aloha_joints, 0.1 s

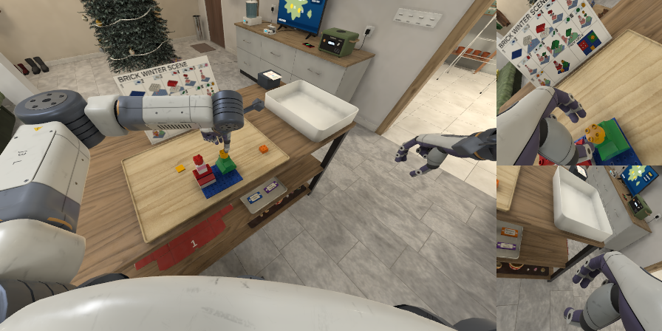R joints 112 94 -106 116 82 -60 14, 468 -431 989, 0 0 -100, 99 17 0, 38, tips 15 20 125, 24 73 126, 6 74 125, -10 40 66, -21 39 60. L joints 90 32 -92 112 56 -105 115, 537 135 955, 0 0 -100, -77 -64 0, 38, tips 15 -20 124, 24 -73 126, 7 -73 125, -10 -40 66, -22 -40 59. Torso joints 659. Base. Head 5 51. Camera 125 7 1364, 62 6 -78, 9 -100 0
[1.579, 0.567, -1.610, 1.951, 0.985, -1.837, 2.004, 0.39, 0.015, -0.020, 0.124, 0.024, -0.073, 0.126, 0.007, -0.073, 0.125, -0.010, -0.040, 0.066, -0.022, -0.040, 0.059, 1.953, 1.649, -1.853, 2.033, 1.435, -1.044, 0.251, 0.40, 0.015, 0.020, 0.125, 0.024, 0.073, 0.126, 0.006, 0.074, 0.125, -0.010, 0.040, 0.066, -0.021, 0.039, 0.060, 0.659, 0.000, 0.000, 0.000, 0.088, 0.896]

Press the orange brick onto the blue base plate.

[1.579, 0.563, -1.610, 1.951, 0.985, -1.840, 2.006, 0.39, 0.015, -0.020, 0.124, 0.024, -0.073, 0.126, 0.007, -0.073, 0.125, -0.010, -0.041, 0.066, -0.022, -0.040, 0.059, 1.952, 1.652, -1.853, 2.031, 1.437, -1.042, 0.246, 0.40, 0.015, 0.020, 0.125, 0.024, 0.073, 0.126, 0.006, 0.073, 0.125, -0.010, 0.040, 0.066, -0.021, 0.039, 0.060, 0.659, 0.000, 0.000, -0.020, 0.089, 0.896]
